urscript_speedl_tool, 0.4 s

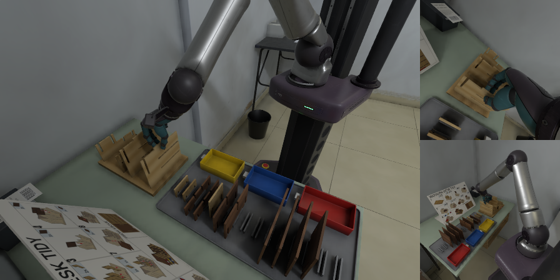R -174 414 463, -1 100 0, -88 -1 47, 11, tips 14 35 124, 22 61 125, 5 60 125, -10 40 66, -21 39 60. Base. Camera 558, -3 66 75, 100 5 0

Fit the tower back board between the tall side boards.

speedl(in_tool([0.012, -0.112, -0.112, -0.02, 0.01, 0.03]), a=5)
rq_move(218)
set_thumb([0.000, 0.000, 0.000])
set_index([0.000, 0.000, 0.000])
set_middle([0.000, 0.000, 0.000])
set_ring([0.000, 0.000, 0.000])
set_little([0.000, 0.000, 0.000])
set_base([0.000, 0.000, 0.000])
